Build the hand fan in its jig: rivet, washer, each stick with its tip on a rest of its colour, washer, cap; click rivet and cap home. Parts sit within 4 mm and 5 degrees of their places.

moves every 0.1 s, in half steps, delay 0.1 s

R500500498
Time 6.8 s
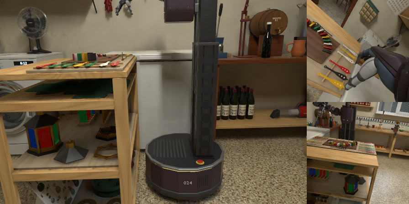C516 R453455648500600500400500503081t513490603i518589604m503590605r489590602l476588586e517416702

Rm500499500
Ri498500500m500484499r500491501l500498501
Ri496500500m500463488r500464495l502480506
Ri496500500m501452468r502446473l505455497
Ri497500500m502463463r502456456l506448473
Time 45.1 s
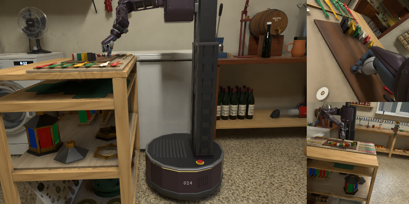C516 R436518574500600499410500456000t508542600i516534602m505537561r492533554l482533549e456443645

Ri500510504
Rt503492502
Rt503495501
hold
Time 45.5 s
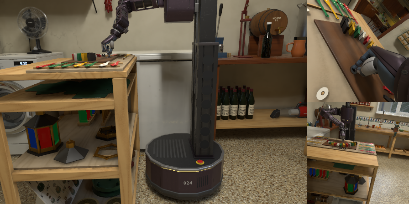C516 R436518574500600499410500456000t508538601i516537604m505537562r492534555l482533550e456443645

Rt503495502i501507502
Rt503494502
Rt502495502
hold
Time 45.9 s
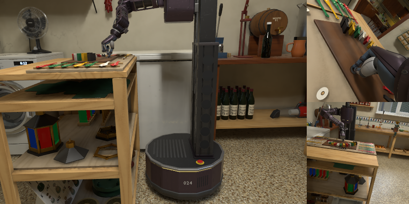C516 R436518574500600499410500456000t509533603i517541605m505537562r492534555l482533550e456443645

Rt501497501
Rt502508496i499489495m500500499r500500499l500500499
R502492498t502507496i501490496
R502480498t502493500i499506502
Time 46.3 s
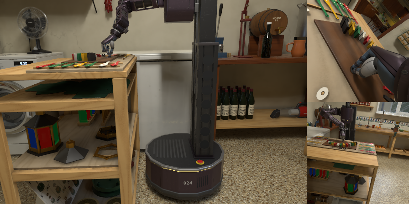C516 R436517574500600499410500455000t509535601i518533602m505537561r492534555l482533549e456443645

R502456498t502473503i498528506m500500501r500500501l500500501
R502428498t501467503i496542504r500500501
R502402506t501474501i497534501e505422516
R505390520502502500500i498522498e512410527
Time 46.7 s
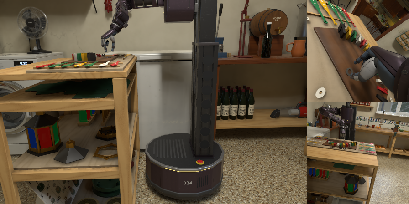C516 R436506574500600499410500456033t511506604i516567609m505537562r492534555l482533550e456434647

R511386543502508500500i497510497e525408549
R517384577500516500500t500499500e543414578
R525384611500522500500t501500500e566416604
R530384636500526498500t501501501i499501499e591422625
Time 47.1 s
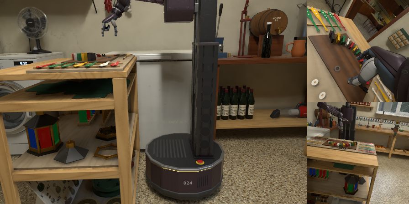C516 R439481591499600500406499466043t512501604i513577606m505537562r492534556l482533550e463417660

R535384650502528498500e616434633
R535384652502530498500e632454631
R537394652502530500500e641480620
R539412654502530498500e647506608
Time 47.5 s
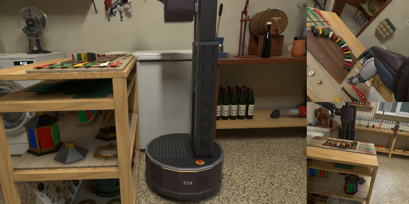C516 R445462616500600499402499482042t512502605i513576606m505537562r492534556l482533550e487408685

R539440648502528498500e642524590
R536470634502526498500e622546571
R528490607502522498500
R518498575502516498500
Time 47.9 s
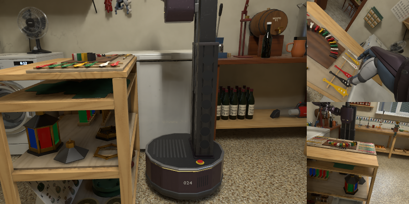C516 R451454642500600499400500499042t512502605i513576606m505537562r492534556l482533550e511415700

R511500543
R503500518502504500500
hold
hold
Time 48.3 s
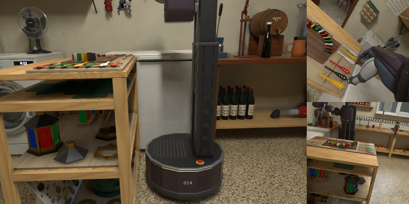C516 R453454648500600500400500503042t512502605i513576606m505537562r492534556l482533550e515419703

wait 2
R499500486500492500500
R496500466500482500500
R492500434500464500500
R489500407502446500500
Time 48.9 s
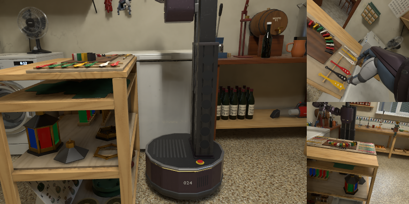C516 R452454645500600500400500495042t512502605i513576606m505537562r492534556l482533550e512417701

R487500379500430500500e436452464
R488500362500420500500e423448450
R493500352498416500500
R499500348498414500500
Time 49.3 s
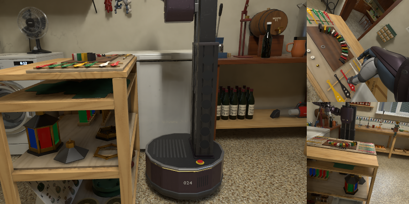C516 R450454618500600501417501445042t512502605i513576606m505537562r492534556l482533550e497407692

R505500345498412500500
R513500345498412500500e398484406
R521502343498414500500e400496396
R529500340498414500500e401508382
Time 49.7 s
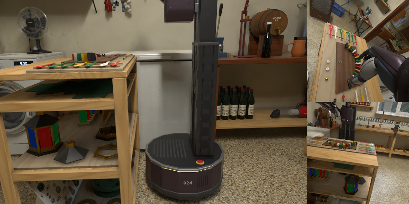C516 R452454593500600501454501411042t512502605i513576606m505537562r492534556l482533550e478403674

R535500338498414500500e404526369
R541502339498414498500e413536357
R541510351498422498500
R540518369498432500500
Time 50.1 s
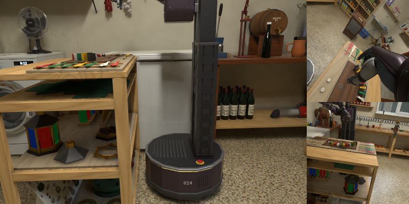C516 R459455560500600501514501401042t512502605i513576606m505537562r492534556l482533550e461409647

R530522404498450500500
R520520439498468500500
R510512471498484500500
hold
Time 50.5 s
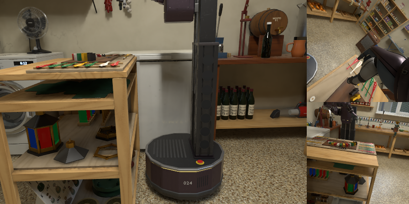C516 R463459546500600501539501408042t512502605i513576606m505537562r492534556l482533550e457416632

hold
R502498500
hold
hold
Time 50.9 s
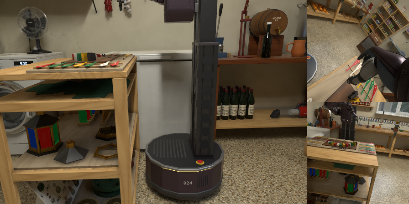C516 R463459546500600500540500408042t512502605i513576606m505537562r492534556l482533550e457416632

R497500512500506500500
R490500529500514500500e506486534
R477500559500528500500
R465498586500540500500
R455498613500552500500
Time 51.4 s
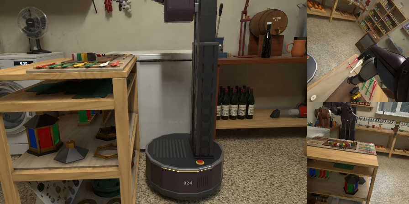C516 R460459553500600500528500404042t512502605i513576606m505537562r492534556l482533550e459414643

R449498627502560500500e551472625
R446498633502564500500
R446498633502564500500
R446498633500564500500
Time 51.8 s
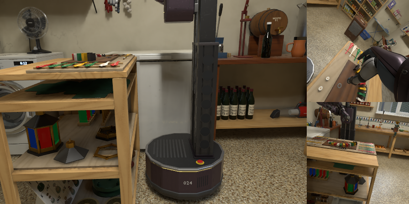C516 R450459577500600500489500401042t512502605i513576606m505537562r492534556l482533550e469410667

R446500633502564500500e574498594
R446500631502564502500e573500580
R444498632502564502500e570504570
R446498631502564502500e566510560
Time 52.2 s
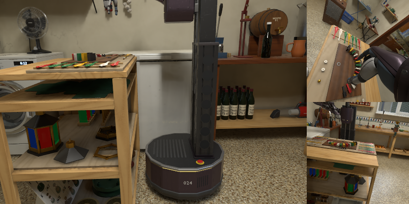C516 R438459607500600500444500417042t512502605i513576606m505537562r492534556l482533550e483411684

R446498633502564500500
R444498634502564500500
R442498636502564500500
R442498636502564500500e533512524
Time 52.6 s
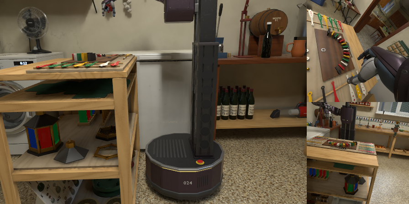C516 R428458629500600499417500444042t512502605i513576606m505537562r492534556l482533550e493414693

R442498636502564500500e527506516
R444498634504564500500
R444500634504564500500
R444506634502566502500
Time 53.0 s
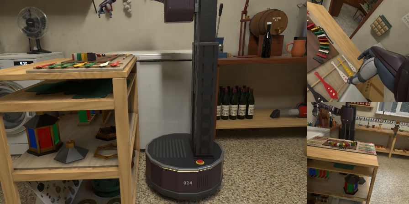C516 R417458656501600499401501483042t512502605i513576606m505537562r492534556l482533550e497416695

R442516634502566502500
R442532634504566500500e473506488
R442548634504564500500e461510480
R442560634504564500500e446516471
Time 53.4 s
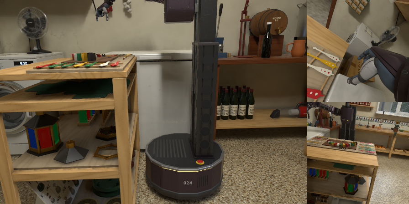C516 R406463682501600499403501526042t512502605i513576606m505537562r492534556l482533550e493418693

R444564632502562502500e434530464
R447562619502558502500e425538452
R454558603502550502500
R466546572504538502500
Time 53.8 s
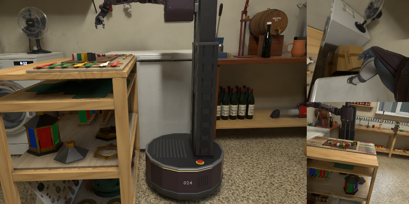C516 R395475707501600499422501562042t512502605i513576606m505537562r492534556l482533550e479425685

R478530543504524500500
R489514519502512500500
R496504504
hold
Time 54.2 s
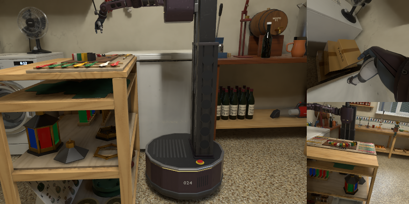C516 R391481716501600500432501573042t512502605i513576606m505537562r492534556l482533550e472430679

hold
hold
hold
R502498494
hold
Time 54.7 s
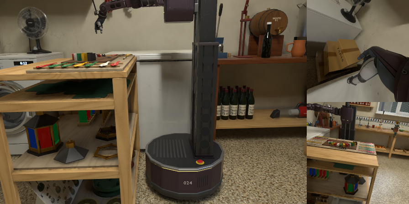C516 R391481716501600500432500573042t512502605i513576606m505537562r492534556l482533550e472431678

hold
hold
R511496485
R520494467500498500500
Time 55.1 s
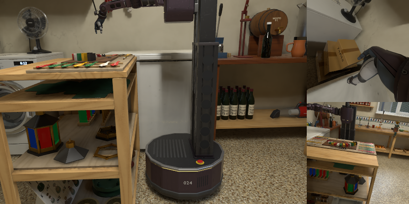C516 R391481715501600500432500573042t512502605i513576606m505537562r492534556l482533550e473430679

R540494438500496500500
R557494411500496500500e569470556
R571496386500494502500e569472552
R578496369500492500500
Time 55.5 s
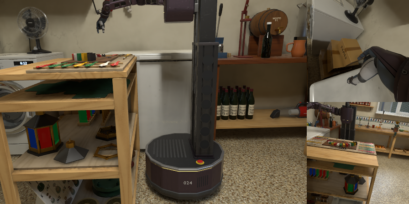C516 R401480700500600501430499571042t512502605i513576606m505537562r492534556l482533550e485423689

R584498361500492500500
R586500359500492498500
R586500361498492498500e514480503
R584500361498492498500e498476492
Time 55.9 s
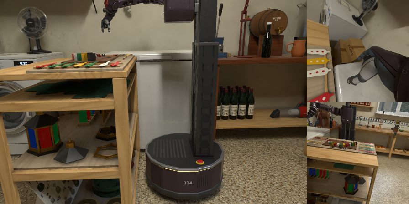C516 R419480671499600501425499567042t512502605i513576606m505537562r492534556l482533550e491420693

R586500359498492498500e481460475
R586500357500492498500e465436454
R584500359500492498500e452412425
R584500361500494498500e444400395
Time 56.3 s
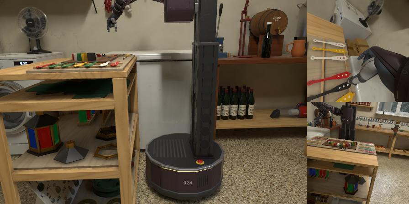C516 R433480647499600501422499563042t512502605i513576606m505537562r492534556l482533550e485409685

R579500373500494498500e447406381
R570500388500494498500e455422380
R549502419e468446402
R531504446e478470435
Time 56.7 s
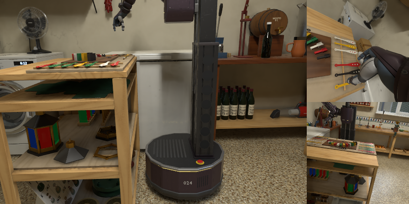C516 R447480627499600501420499560042t512502605i513576606m505537562r492534556l482533550e477394663

R516504473e488488469
hold
hold
hold
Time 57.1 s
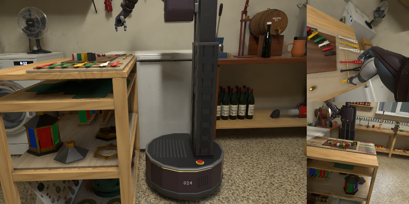C516 R449481624500600500420500560042t512502605i513576606m505537562r492534556l482533550e475393659

hold
hold
B496501500
B489502500
B481504500
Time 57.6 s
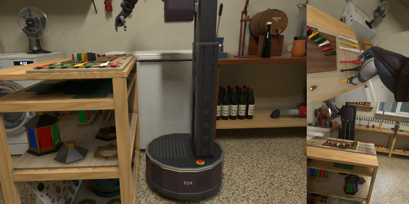C516 R450481623500600500420500560042t512502605i513576606m505537562r492534556l482533550e477393659

B473505500
B465507500
R502498498 B457508499
B452509499
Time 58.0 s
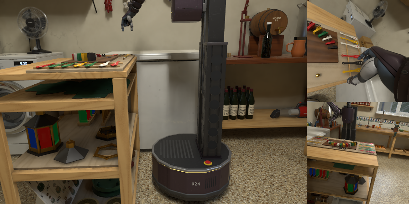C516 R464481620500600500420500560042t512502605i513576606m505537562r492534556l482533550e491393655

B446510499
R504498498500498500500 B441511500
B436512500
B433513500
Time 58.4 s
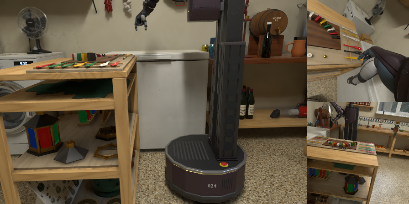C516 R488481615500600500420500560042t512502605i513576606m505537562r492534556l482533550e515393650

B430513499
B428514499
B428514499
B428514500
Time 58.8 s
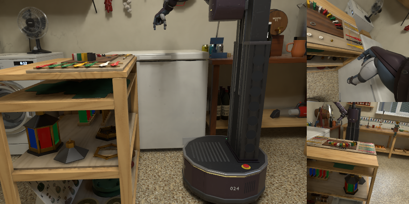C516 R518481608500600500420500560042t512502605i513576606m505537562r492534556l482533550e545393644

B428513500
B431513499
B433513499
R500500498 B437512499
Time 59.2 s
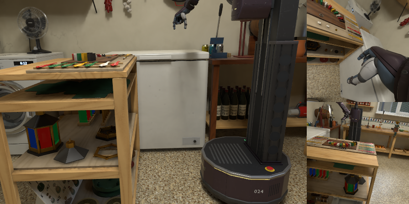C516 R548481602500600500420500560042t512502605i513576606m505537562r492534556l482533550e574393637

B441511500
B447510500
B453509500
B459508499
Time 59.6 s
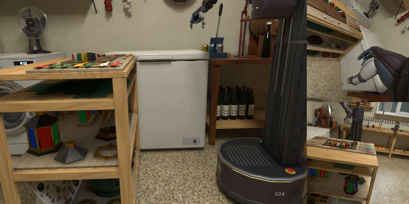C516 R571481596500600500420500560042t512502605i513576606m505537562r492534556l482533550e597393632

B466507500
B473505500
B482503500
B490502500
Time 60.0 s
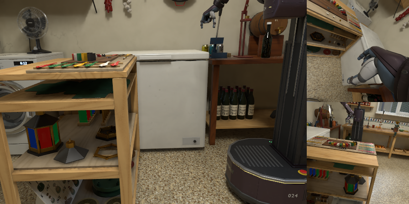C516 R583481593500600500420500560042t512502605i513576606m505537562r492534556l482533550e609393629

hold
hold
hold
hold
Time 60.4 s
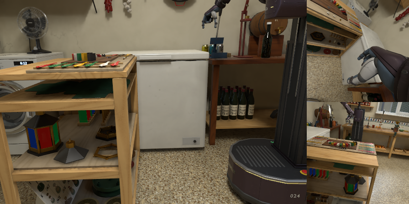C516 R582481593500600500420500560042t512502605i513576606m505537562r492534556l482533550e610393629

hold
hold
R502502498
R500508498e500508502
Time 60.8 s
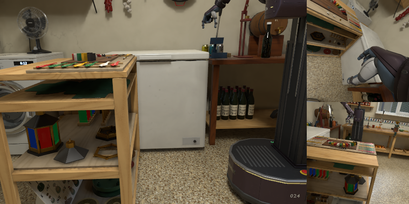C516 R583481593500600500420500560042t512502605i513576606m505537562r492534556l482533550e610393629

R500516498e500516502
R502524498e502524502
R502530498e502530502
R502536498e502538502
